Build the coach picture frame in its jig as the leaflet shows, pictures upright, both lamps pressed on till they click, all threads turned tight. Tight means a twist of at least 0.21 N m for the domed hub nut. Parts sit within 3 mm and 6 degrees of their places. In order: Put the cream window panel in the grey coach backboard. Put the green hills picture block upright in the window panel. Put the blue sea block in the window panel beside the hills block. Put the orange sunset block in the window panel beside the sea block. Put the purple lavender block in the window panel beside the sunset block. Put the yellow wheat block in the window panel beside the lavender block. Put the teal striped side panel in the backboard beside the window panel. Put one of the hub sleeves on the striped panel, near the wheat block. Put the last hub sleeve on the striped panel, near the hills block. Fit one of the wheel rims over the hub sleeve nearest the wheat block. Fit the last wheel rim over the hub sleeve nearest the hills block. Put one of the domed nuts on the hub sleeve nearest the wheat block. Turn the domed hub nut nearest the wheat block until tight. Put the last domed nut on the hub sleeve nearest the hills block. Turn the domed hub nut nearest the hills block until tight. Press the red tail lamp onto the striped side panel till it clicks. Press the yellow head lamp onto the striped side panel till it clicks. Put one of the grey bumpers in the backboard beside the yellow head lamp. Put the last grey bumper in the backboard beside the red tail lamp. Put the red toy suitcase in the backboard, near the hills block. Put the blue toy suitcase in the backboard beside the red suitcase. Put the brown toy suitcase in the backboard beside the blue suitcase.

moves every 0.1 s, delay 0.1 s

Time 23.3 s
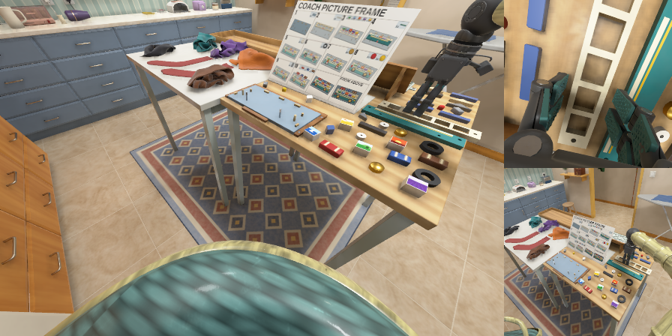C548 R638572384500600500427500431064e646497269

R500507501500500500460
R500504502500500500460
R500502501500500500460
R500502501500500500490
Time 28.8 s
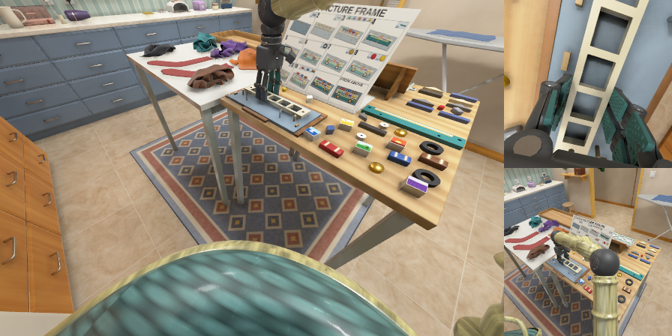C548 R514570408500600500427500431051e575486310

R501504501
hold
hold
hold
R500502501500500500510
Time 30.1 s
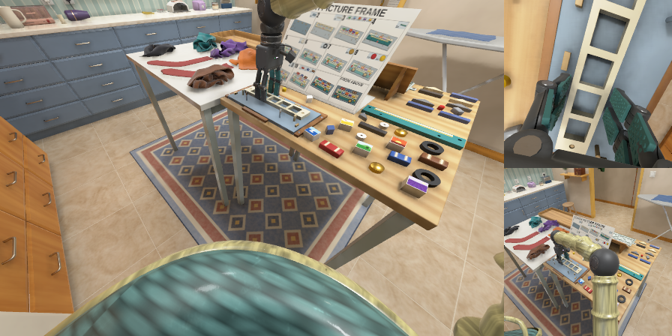C548 R514565407500600500427500431057e574484309

R513483486500499500500e515483478
R524489473500498500488
R533494463500497500500
R536499457499497500500
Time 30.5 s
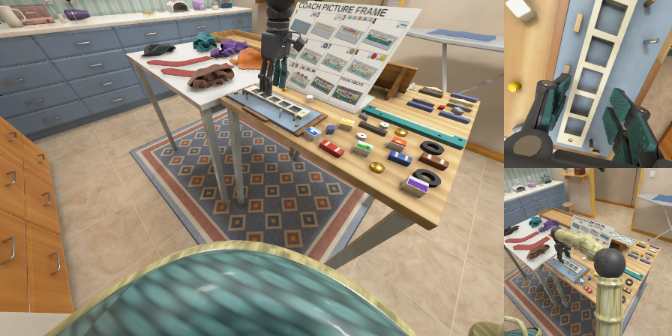C548 R523559397500600501429501430046e584478299

R537502456499497500500
R538502456499497500500e540482453
R538501455499497500500e541486452
R538501455499497500500
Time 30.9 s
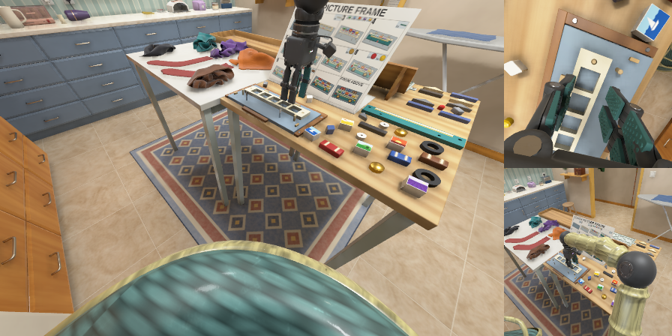C548 R539559377500600501432501426045e602472282

R538501456499497500500
R537501456499497500500
R536502457499497500500e535497450
R535501460499497500500e534500451
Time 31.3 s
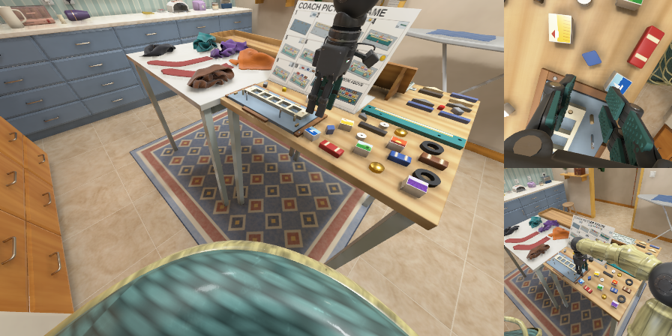C548 R555559358500600501436501423045e618470263

R531502465499497500500e528501455
R525502471e522501461
R520501478499499499500e516501468
R515502484499499499500
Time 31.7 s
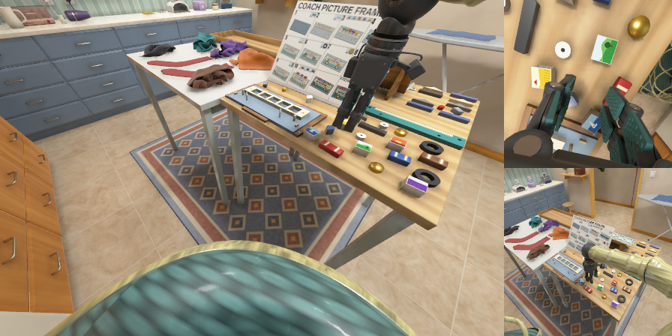C548 R566559345500600501438501421045e629472249

R508503492
R502504499
R500504502
hold
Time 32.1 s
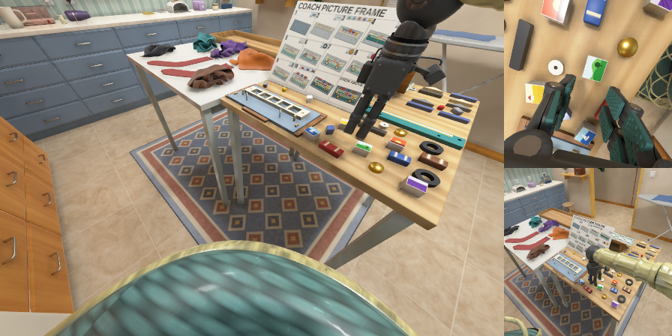C548 R568560343500600501439501421045e630473247

hold
hold
R504504498
R509507493
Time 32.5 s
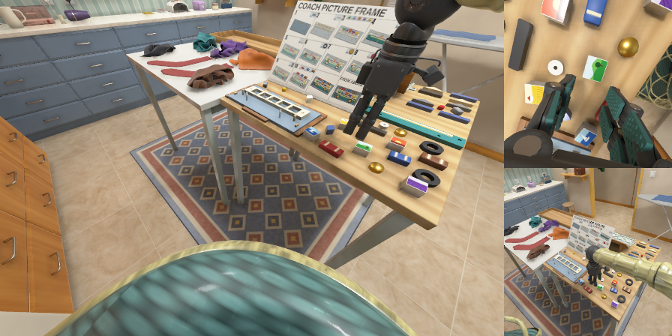C548 R569560342500600500439501421045e631473246

R514510489
R515514488
R511517492
R507518496499499500500
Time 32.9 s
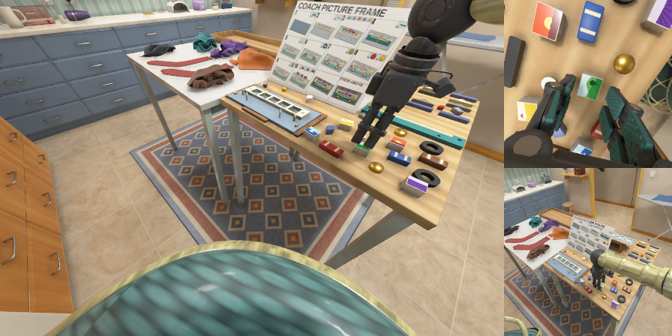C548 R575566337500600500439500421045e635475242

R503516499
R501512500500500500460
R500507500500500500460
R499503501500500500460
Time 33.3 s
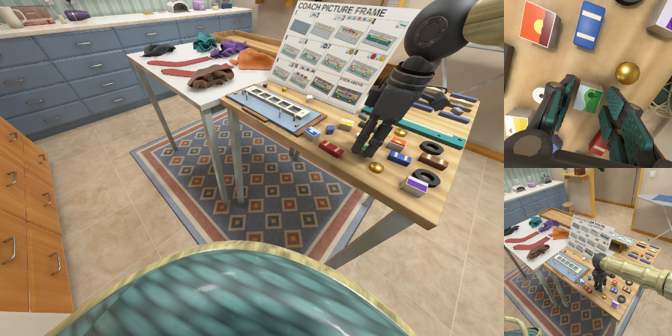C548 R575570337500600500439500421032e636476243

R500502502500500500468
hold
hold
hold
R500494501e501499489
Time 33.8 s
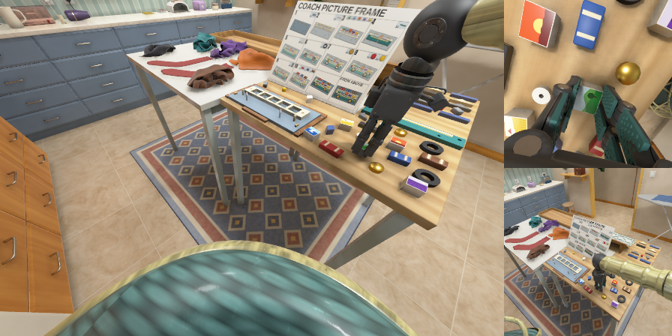C548 R575570337500600500439500421032e636476243

R500486501
R500477501
R498472503500501500500
R489474514499502500500
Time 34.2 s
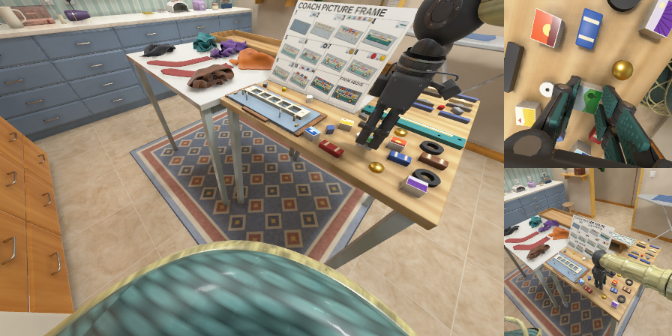C548 R575560337500600501439500421032e635475240

R478480527499502500500e478487516
R467490539499502500500e471487530
R462498544500503500500e466488537
R460502547e464490540
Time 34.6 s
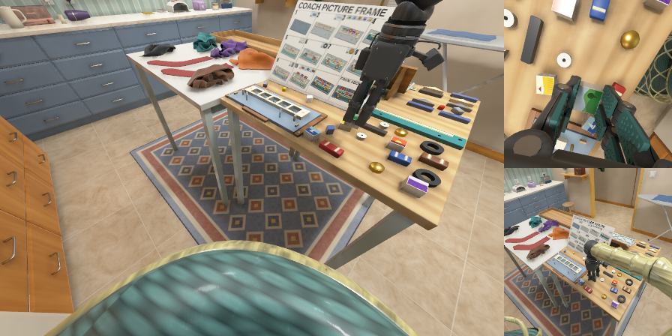C548 R560554354500600499436499423032e623470255

R460503548501502500500e464493539
R461502548501503500500e463496537
R461502547501503501500e463498536
R460502547501502501500e462500535
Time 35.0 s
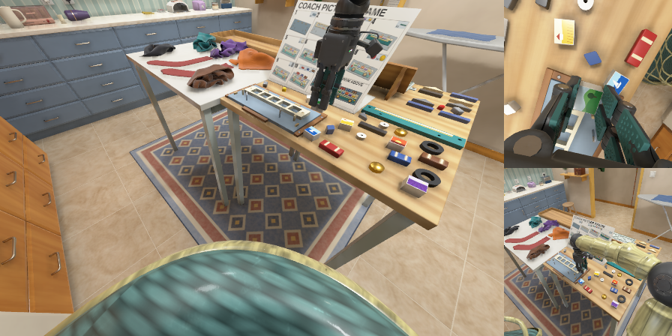C548 R543554373500600499433499426032e607470275

R460502547501502500500e461502535
R460503548501503500500e460505534
R460503548e459508533
R461503548501502500500e459510532
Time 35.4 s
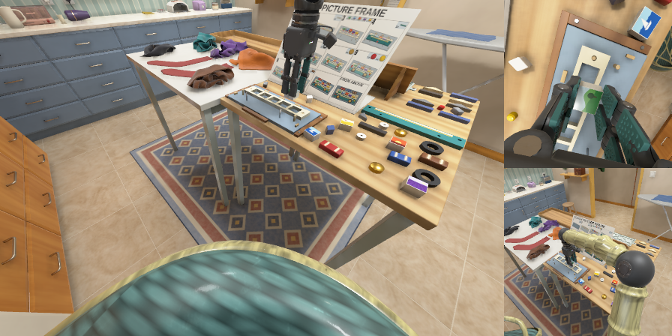C548 R525554393500600499431499428032e589475293

R461502548501503500500e458512531
R462502546501503500500e458514529
R464504544501502500500
R469507538
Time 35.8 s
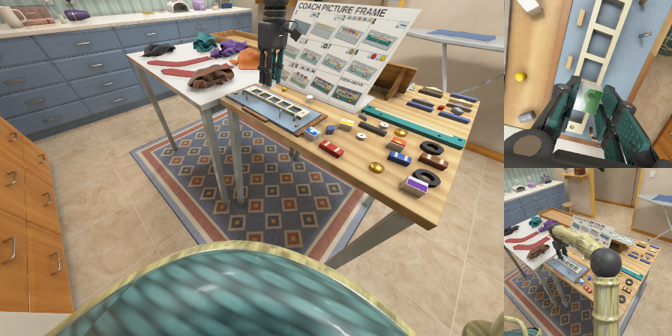C548 R509555412500600499428500430032e571485310

R476512531501501501500
R487517518
R497520507501501500500
R501515502
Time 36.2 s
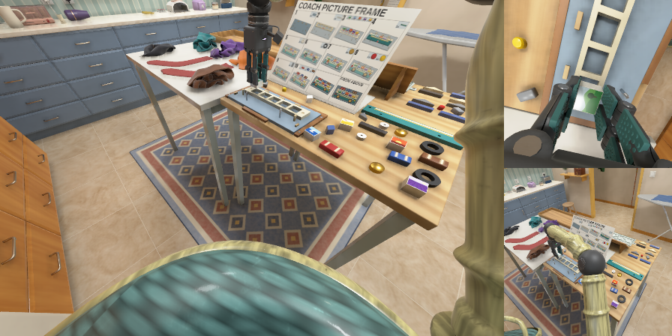C548 R504561418500600500427500431032e563491317

R501509501
hold
hold
hold
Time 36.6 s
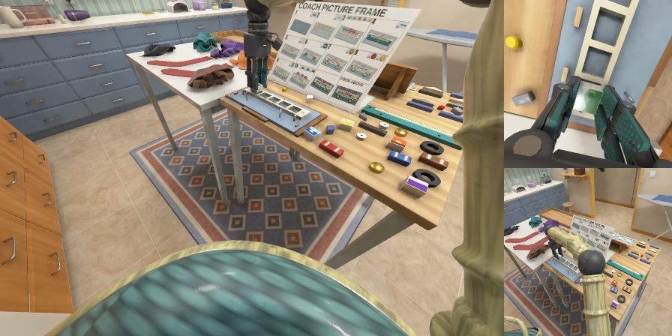C548 R504563418500600500427500431032e563491317

hold
R501503502
R501504502
R500505501
R500505501
R500506501
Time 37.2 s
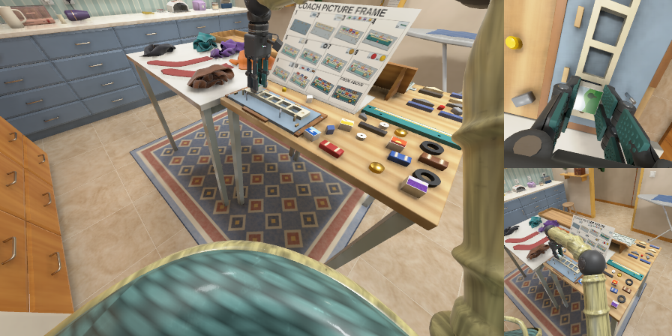C548 R504564418500600500427500431032e563492317

R500507501
R500509501
R500509502
R501506501
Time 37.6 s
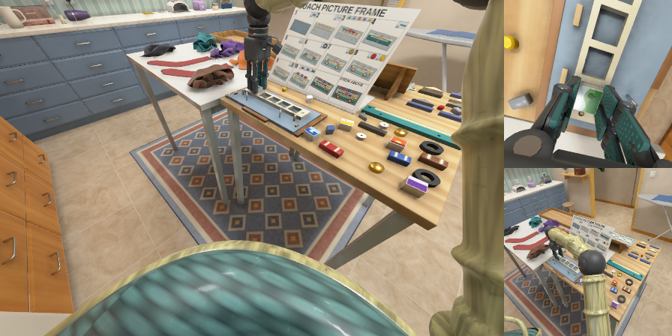C548 R504566418500600500427500431032e563492317

R500506501
R500505501
hold
hold
R500505501500499500510
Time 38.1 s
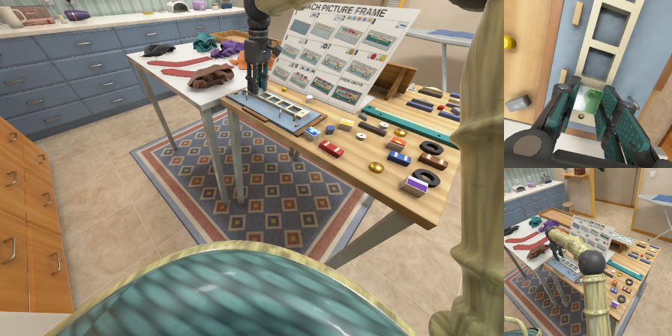C548 R504567418500600500427500431032e563492318

R500505501500499500507
hold
hold
hold
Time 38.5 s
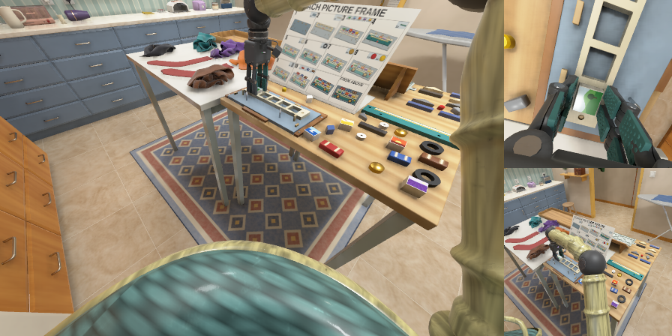C548 R504567418500600500428500431039e563492318

hold
R500498501
R500491501e502492493
R502484498500501500500
R507481492
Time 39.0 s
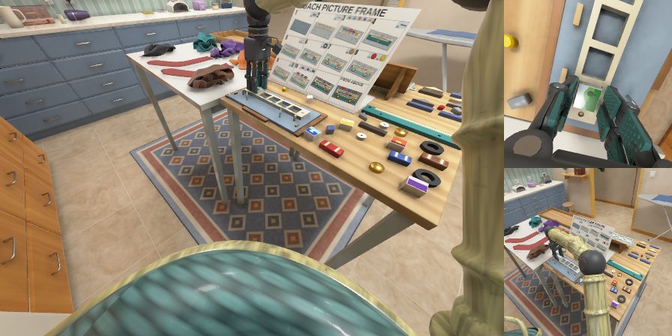C548 R505562417500600500427500431039e564491317

R513484481500502500507
R521492467499503500500
R528498457499503500500
R531500451500504500500
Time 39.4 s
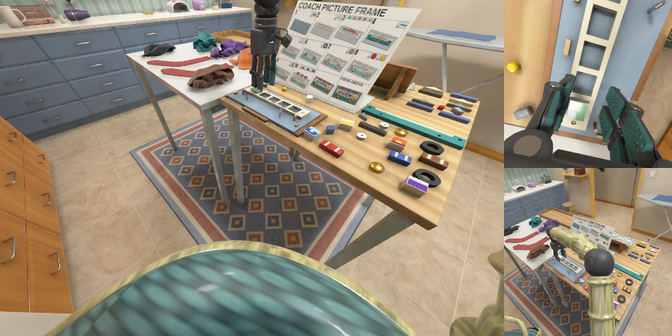C548 R514559401500600500425500434046e573481305

R532501449500504500500e537468450
R532501448499504500500
R532502450499504501500
R531501451499504500500
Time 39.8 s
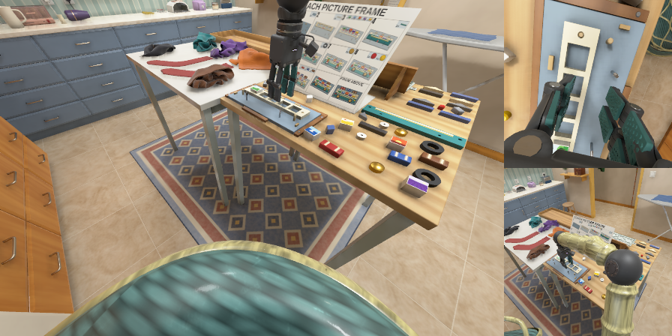C548 R528559379500600501421500439046e589470287

R528501455499503500500
R524501461499503500500e523485458
R520502469499503500500
R516502477
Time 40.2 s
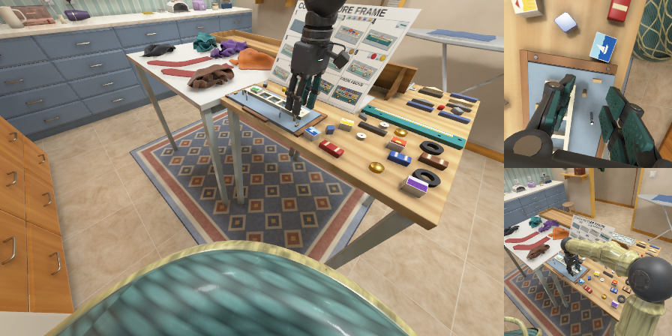C548 R538559363500600501418500443046e599465271

R510503486499501500500
R504504495
R501504501
hold
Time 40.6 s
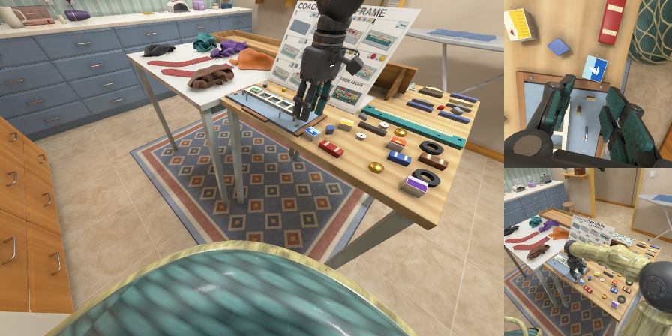C548 R540560361499600500418500443046e602464268

hold
R500502501
hold
hold
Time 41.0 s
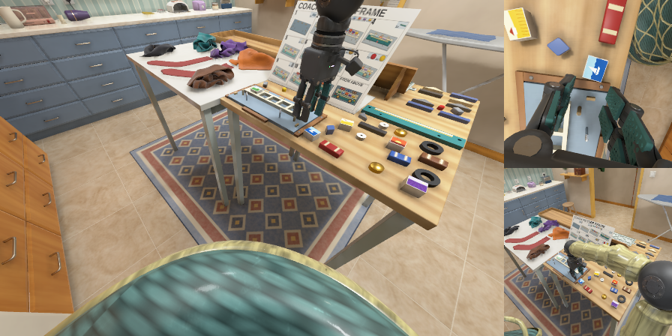C548 R540560361500600500418500443046e602465268

R504504494
R509508487
R512514483
R511519484499500499500
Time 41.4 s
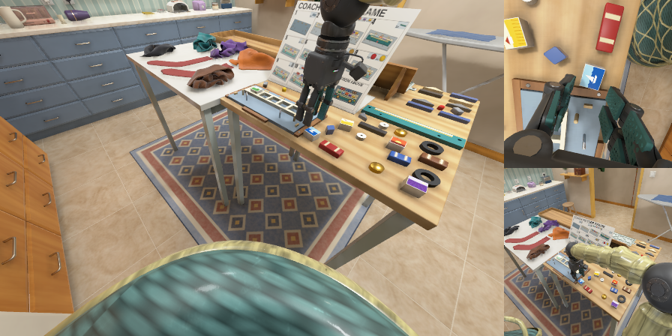C548 R543563356500600501418500443046e605464264

R507519490
R502515497499500500460
R500509501500500500460
R500505501500500500460
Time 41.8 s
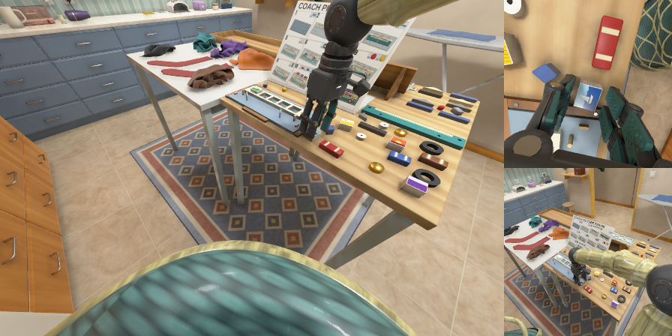C548 R544569353500600500418500443032e605464264

R500502500500500500468
hold
hold
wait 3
R500495501e502497489
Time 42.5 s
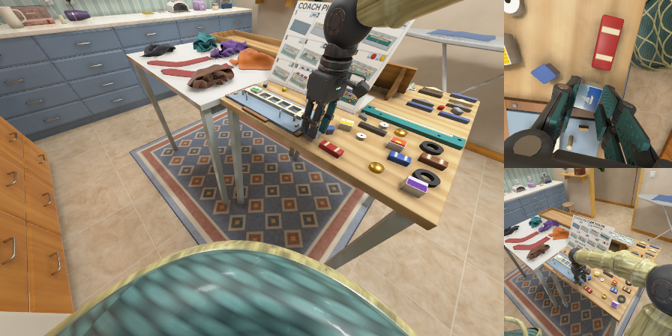C548 R544569353500600500418500443032e605464264

R500487501
R500478501
R499473504500499500500
R493473514500498500500
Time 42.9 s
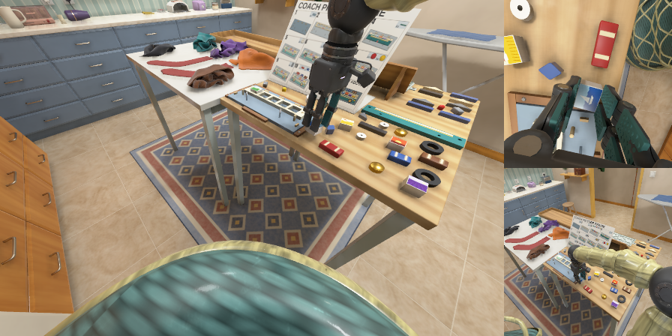C548 R544558354500600500418500442032e606463261

R486479527499497500500
R478489541499496500500e480502526
R472497549500496500500e475506536
R471502553500497500500
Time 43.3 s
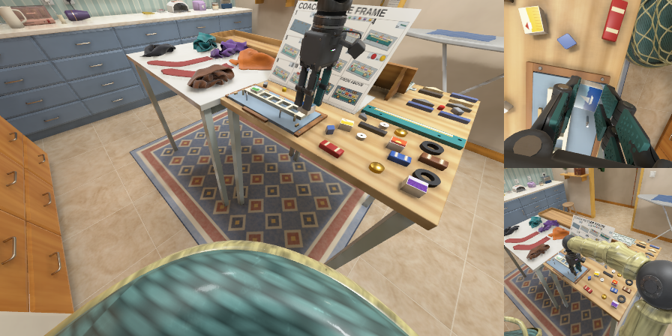C548 R534553371500600499422500438032e598466274

R470503553501497500500
R470503553501496500500
R471503553501496500500
R472503552501496501500e471517535
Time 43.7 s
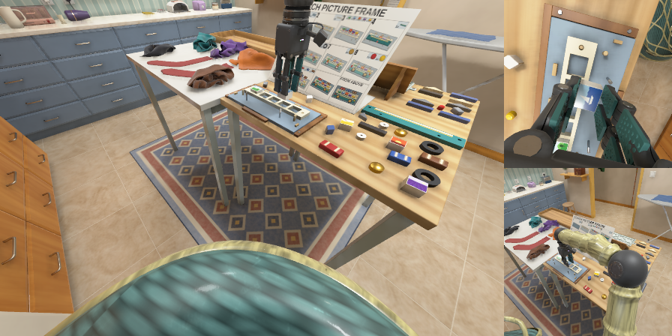C548 R523553390501600499425500434032e584473293

R473504549501497501500e473518532
R478508542501498500500e474516526
R482513533501498500500
R490518519
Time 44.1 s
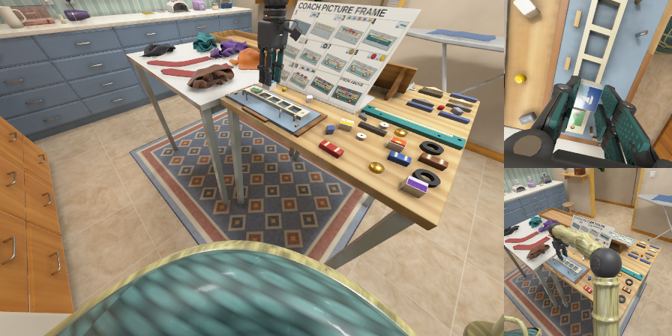C548 R512556409500600499428499431032e573483308

R498520507
R501516501
R501510501
R500505501
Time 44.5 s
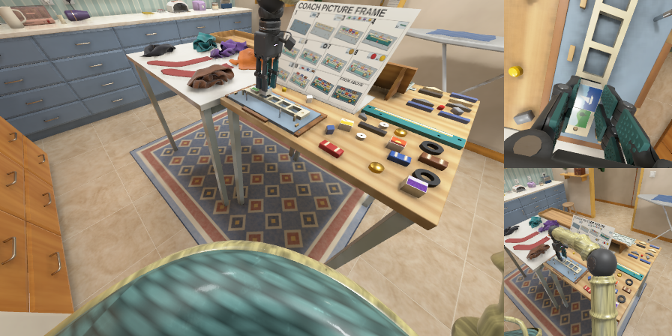C548 R512561409500600500427500431032e572485310

hold
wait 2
R500503502
R499504502
R499505502
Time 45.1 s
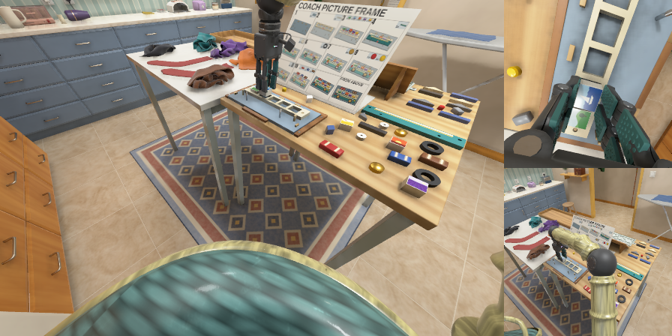C548 R512562409500600500427500431032e572485310

R500505502
R501506501
R500506501
R500507501
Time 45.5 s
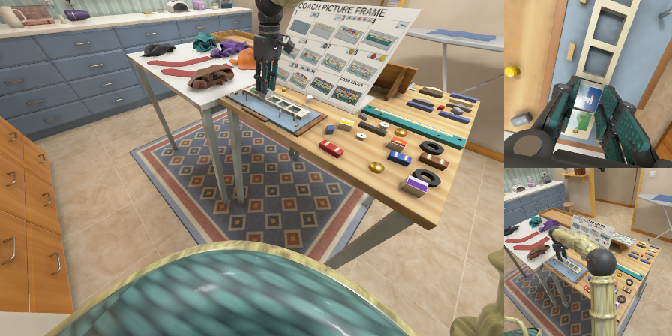C548 R512564410500600500427500431032e572486311

R500507501
R500507501
R500506501
R500505501
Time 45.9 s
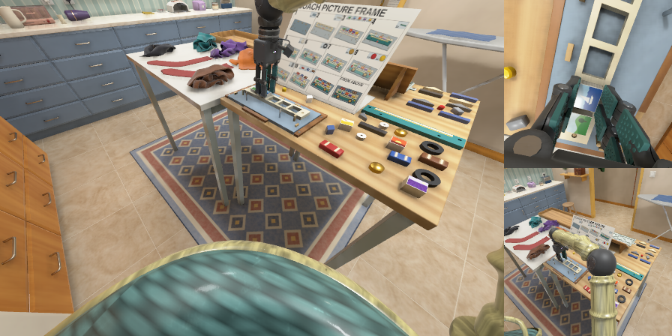C548 R512566409500600500427500431032e572486311

hold
hold
R501504502500500500510
R501504502500500500507
hold
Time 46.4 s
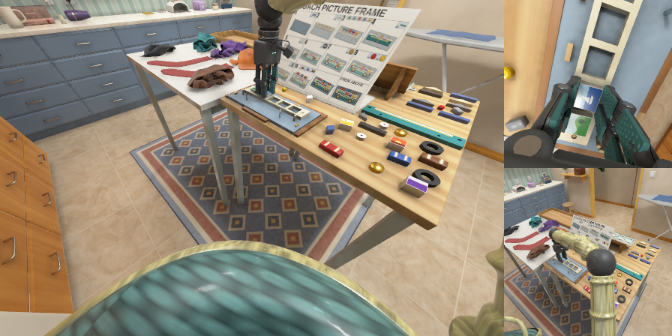C548 R512566410500600500427500431042e572486311

hold
R500496501
R500489501
R506484496
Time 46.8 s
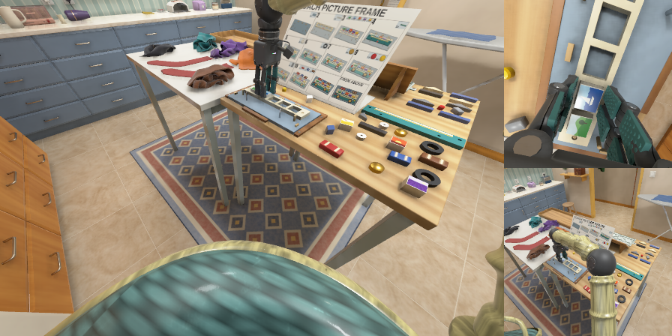C548 R512564410500600500427500431039e572486310

R515484489e515483479
R528489480500499500504e527480472
R540495472e536477464
R547500465500499500500e542477458
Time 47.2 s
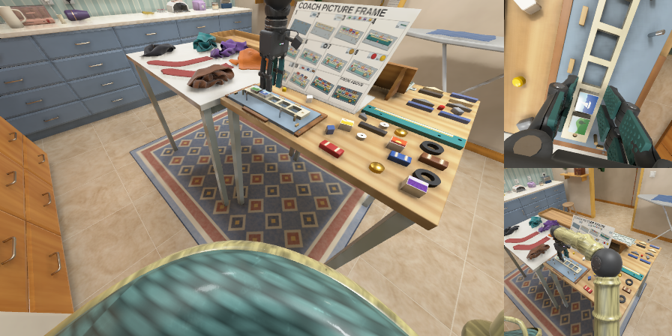C548 R523558401500600500428501431043e582480302

R551502462499499500500
R552502462499499500500
R552501462499498500500
R552501462e543489452
